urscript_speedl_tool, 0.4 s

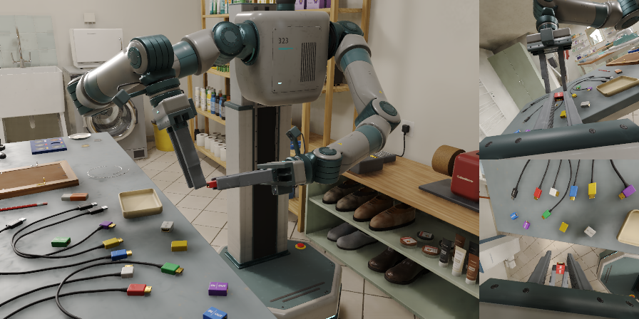R -88 294 769, 31 93 -19, -35 30 89, 40. L -42 308 793, -91 0 -41, -39 31 87, 21. Camera 418, 0 31 95, 100 1 0

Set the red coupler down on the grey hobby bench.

speedl(in_tool([-0.042, 0.012, 0.016, 0.01, 0.00, -0.09]), a=5) # right
rq_move(176) # right
speedl(in_tool([0.000, 0.000, 0.000, 0.00, 0.00, 0.00]), a=5) # left
rq_move(254) # left
